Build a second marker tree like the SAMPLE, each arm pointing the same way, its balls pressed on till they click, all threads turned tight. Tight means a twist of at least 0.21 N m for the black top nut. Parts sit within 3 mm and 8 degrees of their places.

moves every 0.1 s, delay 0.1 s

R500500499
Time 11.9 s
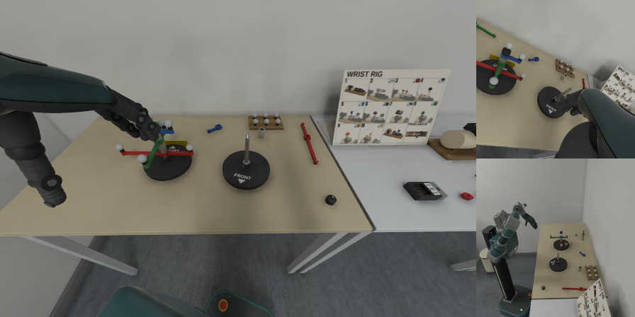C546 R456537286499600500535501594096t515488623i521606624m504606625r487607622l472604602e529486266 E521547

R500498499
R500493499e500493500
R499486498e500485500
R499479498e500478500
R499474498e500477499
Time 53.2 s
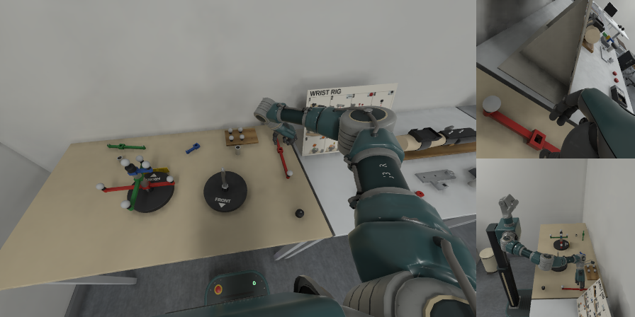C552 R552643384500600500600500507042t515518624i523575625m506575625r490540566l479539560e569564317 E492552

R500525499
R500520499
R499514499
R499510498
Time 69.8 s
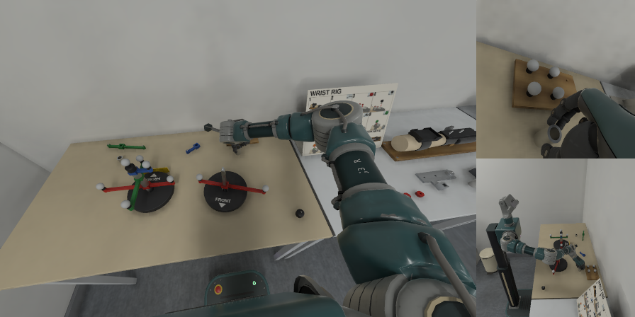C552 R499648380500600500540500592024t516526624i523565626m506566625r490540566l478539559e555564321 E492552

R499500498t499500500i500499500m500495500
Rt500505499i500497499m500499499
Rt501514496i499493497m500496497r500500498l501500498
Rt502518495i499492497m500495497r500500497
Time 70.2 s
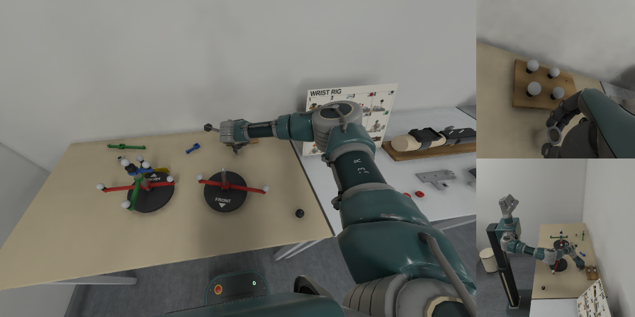C552 R499648380500600500540500592021t515526625i524562626m506562626r490540566l478539559e555564321 E492552

Rt502516496m500494498l501500497
Rt502515496i499492498m499493498r500500497
Rr500500497l501500498
Rl500500498
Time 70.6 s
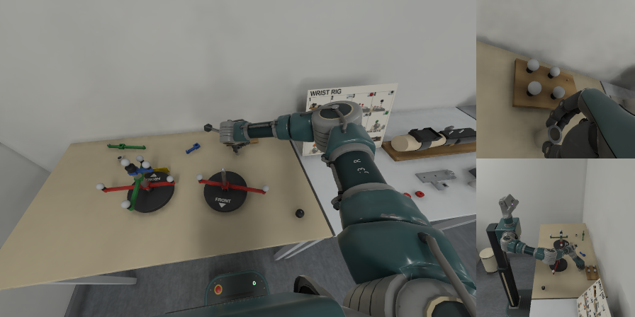C552 R499648380500600500540500592018t515529624i524561625m506563625r490540563l479540556e555564321 E492552

Ri498491497r500500497l500500498
R499498499
R498489496r500501497l500501498
R496478492
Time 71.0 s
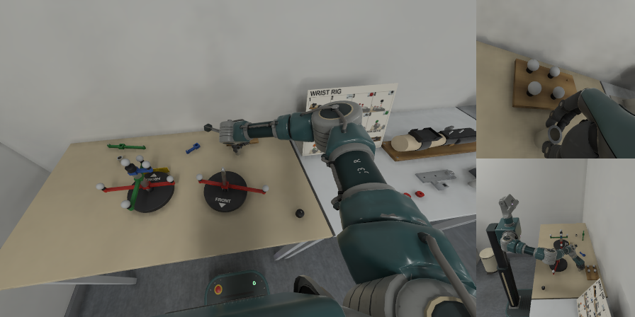C552 R499648380500600500540500592018t515529624i524561626m505562625r490540560l479540554e555564321 E492552

R493467483
R489462473r500501498l500501498e506479500
R485457465t502516495e505475500
R484455460t502519494i498490497m500492497r500501499l500501499
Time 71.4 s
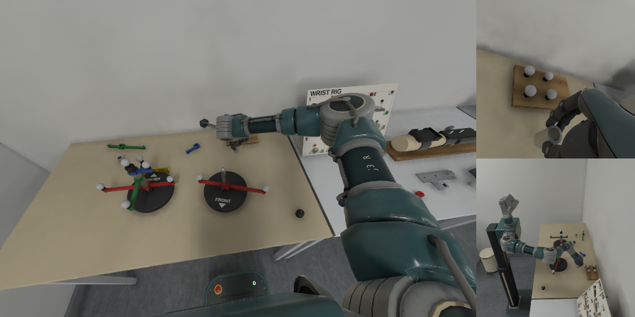C552 R497637374500600500540499592018t515529624i524561626m505562625r490541557l478541552e558558321 E492552

R485455457t502521493i498489496m500491496r499502499e502475499
R487454457i498488496e502473498
R488455456
R489456455499500500500
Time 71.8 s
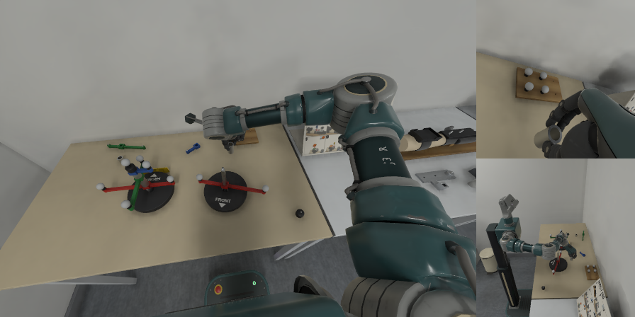C552 R491618359500600501540499592017t516529624i524561626m506562625r490543556l478542551e559547321 E492552

R489456454
R491458453e495475497
R493464455e492469496
R495472459e491466494
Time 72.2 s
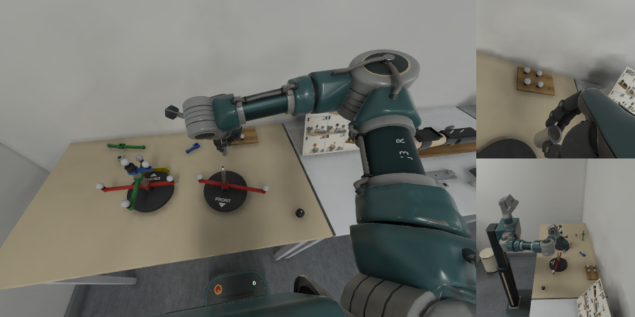C552 R487601341500600501540499592017t516529624i525561626m506562625r489543556l478542551e558538320 E492552

R497487469e491472494
R498500479e492480495
R499504490e495489497
R499502495
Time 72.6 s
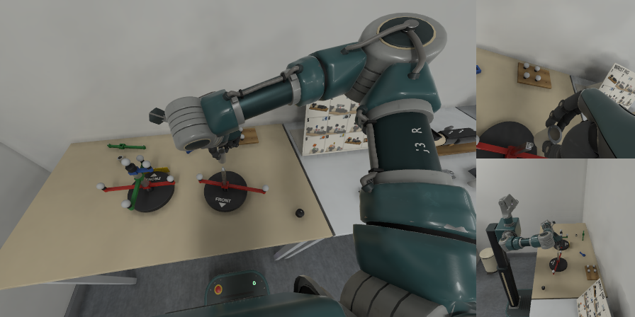C552 R486595329500600501540499592017t516529624i525561626m506562625r489543556l478542551e555527318 E492552

hold
hold
hold
R498504499
R498508499501500499500
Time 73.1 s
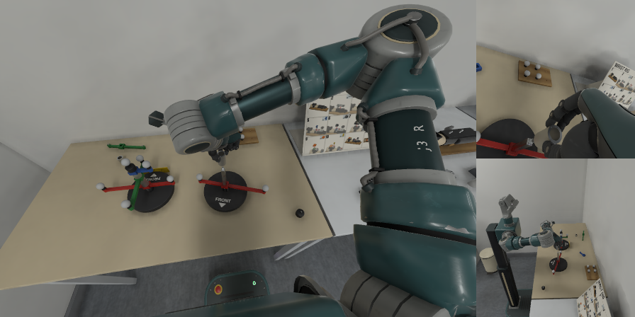C552 R486595328500600500540500592017t516529624i525561626m506562625r489543556l478542551e554525317 E492552

R498513500502500499500
R499515499503500499500
R499515499
R499512498
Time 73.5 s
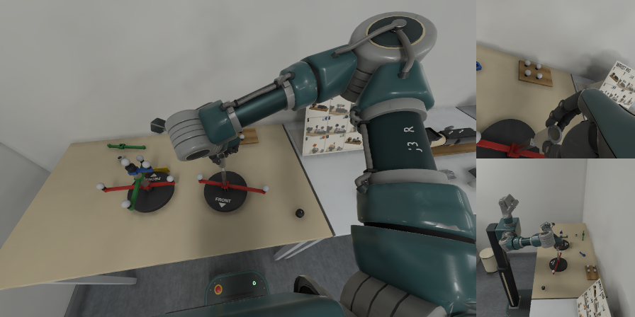C552 R486600328501600502540498592017t516529624i525561626m506562625r489543556l478542551e552528318 E492552

R499508499
R499506499
hold
hold
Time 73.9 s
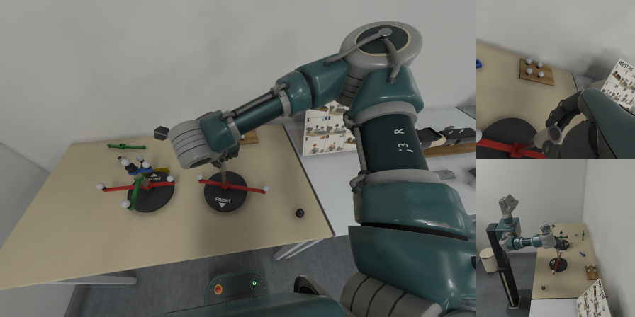C552 R486604328501600503540497592017t516529624i525561626m506562625r489543556l478542551e551530319 E492552

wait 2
R499502498
R499504498
R499506499i497487495
R499506499
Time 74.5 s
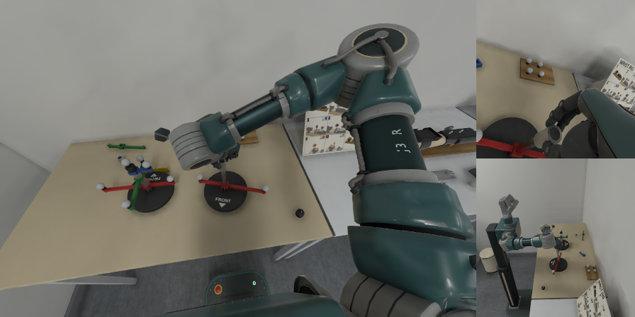C552 R486605328501600503540497592017t516529624i525561626m506562625r489543556l478542551e551531320 E492552

R499506499
R499506498
R499505499
R499505499
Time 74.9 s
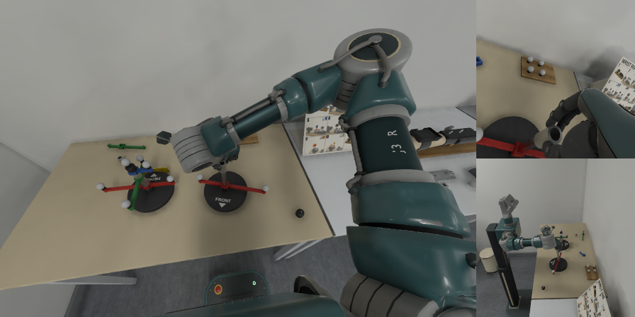C552 R486607328501600503540497592017t516529624i524561625m506562625r489543556l478542551e550533320 E492552

R499503499
hold
hold
R499503498
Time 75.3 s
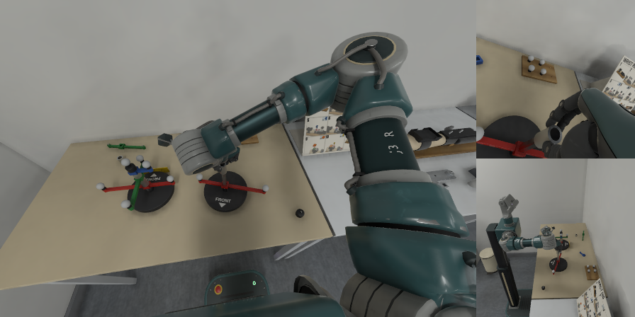C552 R486609328501600503540497592017t516529624i524561625m506562625r489543556l478542551e550534320 E492552

R499507498
R499512499
R499514499e497507502
R499518498e495508502
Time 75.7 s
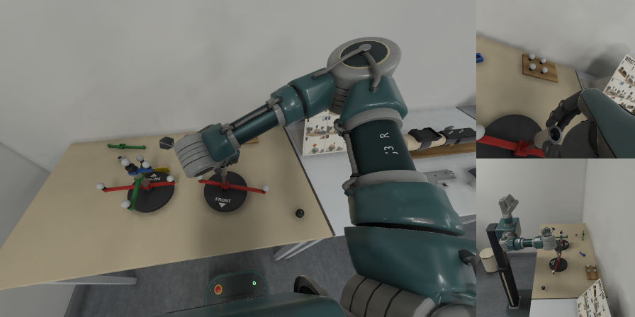C552 R486612328501600503540497592017t516529624i524561625m506562625r489543556l478542551e549535321 E492552

R499520498
R499522498
R499522498
R499522498
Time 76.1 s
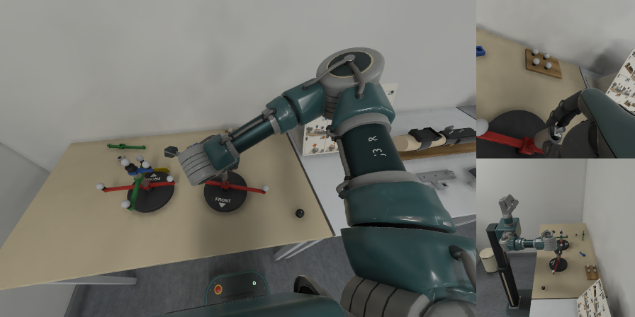C552 R486620328501600503540497592017t516529624i524561625m506562625r489543556l478542551e548539322 E492552

R499521499
R499518499
R499515498
R499511498e497504501
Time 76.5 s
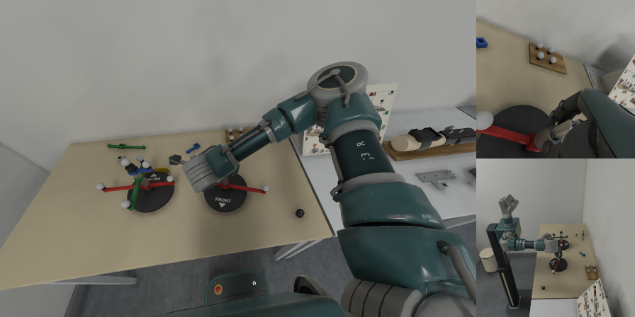C552 R486628328501600503540497592017t516529624i524561625m506562625r489543556l478542551e546545323 E492552

R499508499
hold
hold
hold
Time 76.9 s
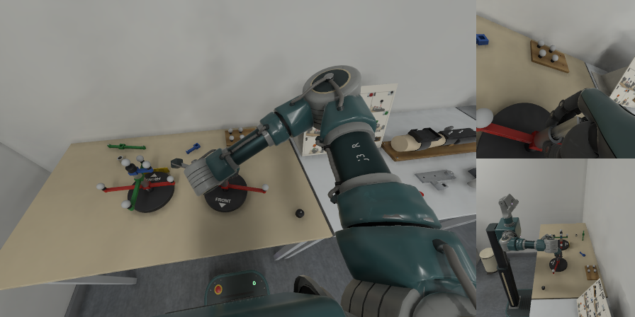C552 R486632328501600503540497592017t516529624i524561625m506562625r489543556l478542551e545547323 E492552

Rt501514496i498491497m500494498
Rt500503499i499498499m500499499
Rt500499500i500501500m500501500
Rt500499500i500501500m500501500
Rt500498500i500501500m500502500
Rt500498500i500502500m500502500
Rt500493500i500509500m500507500r500499502l500499501
Rt500492500i500511500m500509500r501496504l501497503
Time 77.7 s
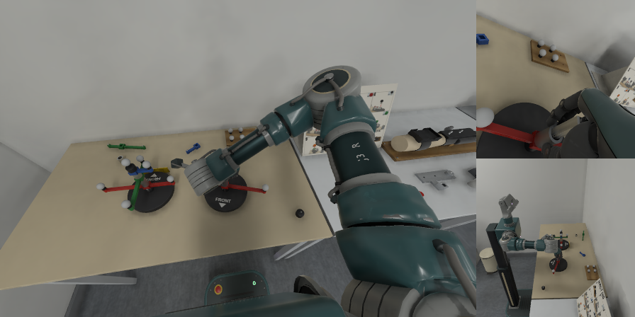C552 R486632328501600503540497592023t515526624i524564626m506565625r489543556l478542551e545547323 E492552

Rt500494500r500499505l500499504
Rm501504500r500499503l501499503
Rr500501504l500501504
Rl501499504
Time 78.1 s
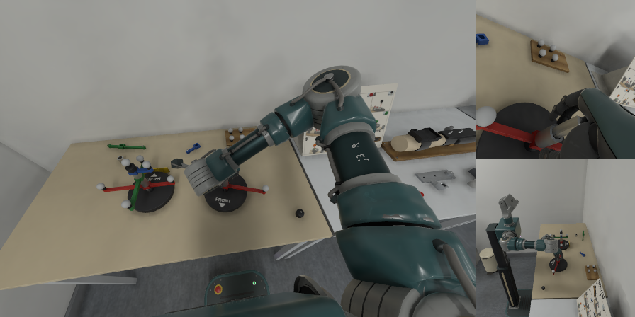C552 R486632328501600503540497592040t515519624i524574626m506574625r490541561l478540555e545547323 E492552

Rr500501503l501499504
Rr500500502
Rl500500501
Rr500499501
R499496498r500499501
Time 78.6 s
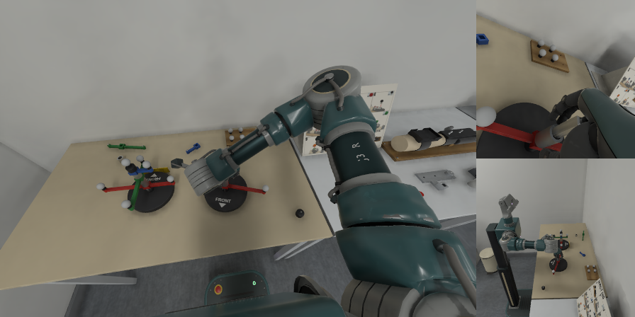C552 R486632328501600503540497592041t515519624i524575626m506574625r490541565l479539559e545547323 E492552

R499485498
R499472499
R499457499
R499450503e510468493
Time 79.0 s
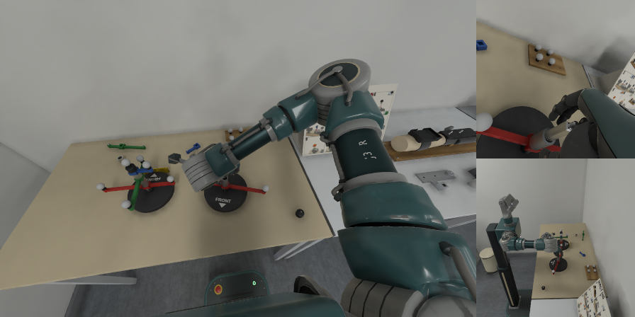C552 R486624328501600503540497592041t515519624i524575626m507574625r490540566l479539559e546544323 E492552

R497455518500501500500
R495470536500503500500
R494491553500504500500
R495506562500505500500e497507502
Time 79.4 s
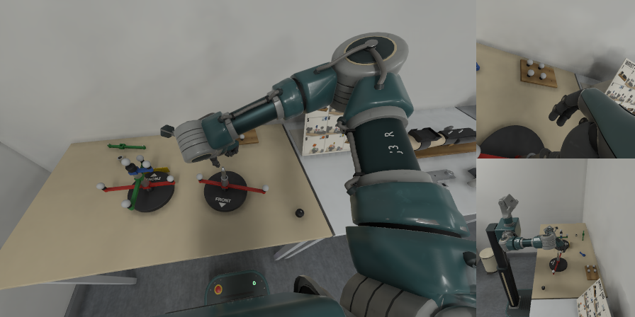C552 R485609338501600503542497591041t515519624i524575626m507574625r490540566l479539559e550534321 E492552

R498515565500505500500e492514504
R501517565500504500500e492515504
R504518564500504501500e490520505
R506519564500504501500e486522505
